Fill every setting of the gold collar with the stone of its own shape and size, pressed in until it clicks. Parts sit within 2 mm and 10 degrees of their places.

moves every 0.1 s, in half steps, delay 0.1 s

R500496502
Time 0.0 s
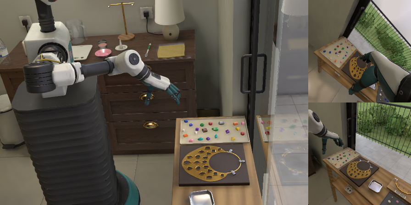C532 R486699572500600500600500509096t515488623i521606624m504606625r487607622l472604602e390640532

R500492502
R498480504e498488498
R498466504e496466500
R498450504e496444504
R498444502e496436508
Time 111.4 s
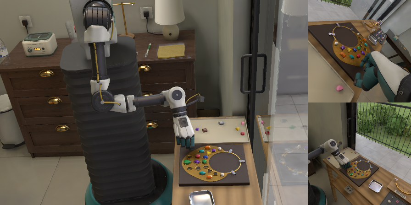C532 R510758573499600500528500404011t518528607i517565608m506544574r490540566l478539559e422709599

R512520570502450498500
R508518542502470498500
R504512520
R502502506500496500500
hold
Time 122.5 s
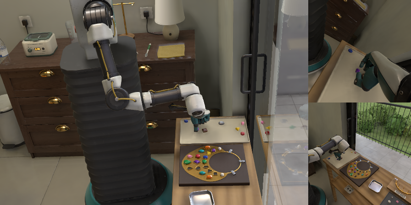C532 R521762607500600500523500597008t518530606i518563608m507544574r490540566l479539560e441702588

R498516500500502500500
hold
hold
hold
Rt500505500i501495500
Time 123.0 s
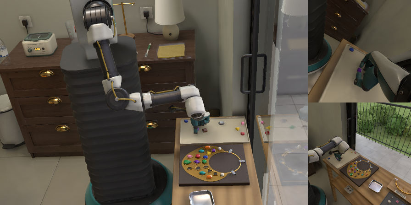C532 R521765606500600500524500597008t518530606i518563608m507544574r490540566l479539560e441703589

hold
Ri501495500
Ri500495500
Rt500498499i500499499
Rt500501498i500497498m500500498r500500498l500500498
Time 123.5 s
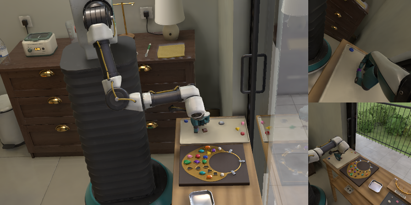C532 R521765607500600500524500597002t517534607i518558609m507544574r490540566l479539560e441703589

Rm500500497r500500497
R500482502t501504499i501497499m500500497l500500497
R500466498500502500500m500500497r500500497
R504460474500514500500i501496498m500500497r500500497l501500498
R508468444500530500500t500504498i500496498m500500497r500500497l501501498
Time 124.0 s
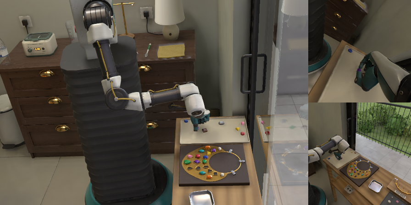C532 R521761606500600500525500597002t518534606i519558608m507544570r490540562l479539557e440702587

R514478406500550500500
R517484382500564500500m500500497r500501497l500500498
R517490368500572500500
R519494368500572498500m500500497l500501498
R519496370498570498500
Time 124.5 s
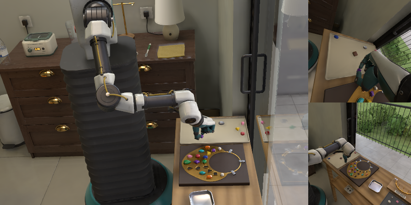C532 R525757581499600500565500576002t518534606i518558608m507544566r490541559l479540554e435689571

R519498368498572500500m500501499r500501499
R519496368498572500500
R519498368500572500500
R519500368498572500500
R517502374498568500500
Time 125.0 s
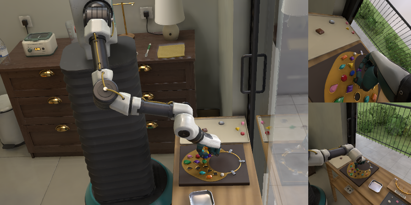C532 R530757548500600501597500526003t518534606i518558608m507545564r490542558l479541553e435681564

R514502402498556500500
R510502434498538500500
R504508470498520500500
R502512490
hold
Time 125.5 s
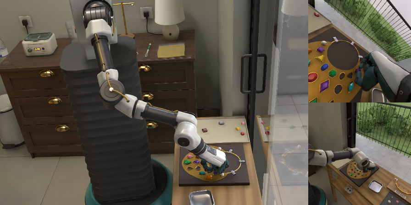C532 R532759529500600501600500490003t518534606i518558608m507545564r490542558l479541553e441683566

hold
hold
hold
R498498504500496500500
R498500506500494500500
R498502504498494500500
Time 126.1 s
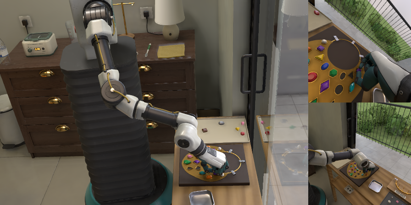C532 R532760529500600500600500492003t518534606i518558608m507545564r490542558l479541553e442684567

R500502504
hold
hold
hold
Rt500502499i501498499
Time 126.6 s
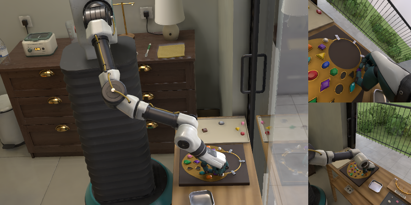C532 R532761530500600499600500494003t518534606i518558608m507545564r490542558l479541553e443684568

Rt500499500i500499500
Rt500498500i500502500
Rt500495502i499505500
Rt500497500i499507500m500500502r500500501l500500501
Rm500499505r500498503l500499504
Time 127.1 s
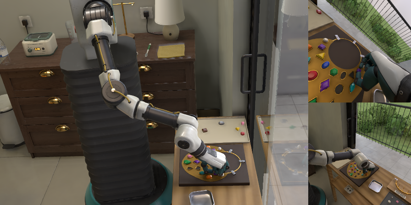C532 R532761530500600499600500494008t518530607i518561608m507545564r490542558l479541553e443684568

Rm500499507r500499506
Rl500500503
R498492502m499500504r500500504l500500502
R498484502m499500503l500500502
R504480516500496500500r500500502
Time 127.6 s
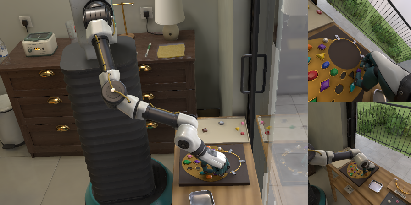C532 R532760530500600499600500494010t518530606i517565608m506544573r491540564l478540558e442684567

R516484542500492500500
R532492574500486500500l501499501
R546496604500482500500
R557494622500478500500l500499501
R561494630500474500500
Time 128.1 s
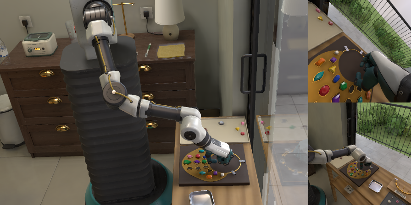C532 R541758547500600500600500506010t518530606i517565608m506543574r491540566l479539559e444689573

R559496628500474500500
R559498626502476500500
R557498626500476500500
R559496626500476500500
R559500628500474500500
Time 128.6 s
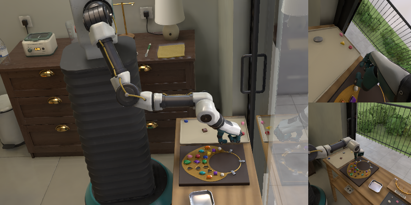C532 R553759574500600500597500524010t518530606i518565608m506543574r491540566l478539560e453697586

R559508628500474500500
R551514612500478500500
R536516584500484500500
R520512550500490500500
R506506522
